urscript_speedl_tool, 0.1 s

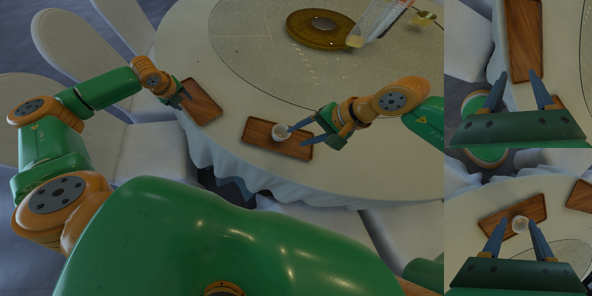R 234 398 230, -25 94 22, -68 -33 65, 46. L -145 438 403, 13 89 43, 74 -38 56, 47. Camera 562, 0 90 43, 100 0 0

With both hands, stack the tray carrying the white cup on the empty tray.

speedl(in_tool([-0.083, -0.127, 0.017, -0.52, 0.17, 1.59]), a=5) # right
rq_move(139) # right
speedl(in_tool([0.001, -0.010, 0.005, 0.00, 0.00, 0.00]), a=5) # left
rq_move(141) # left
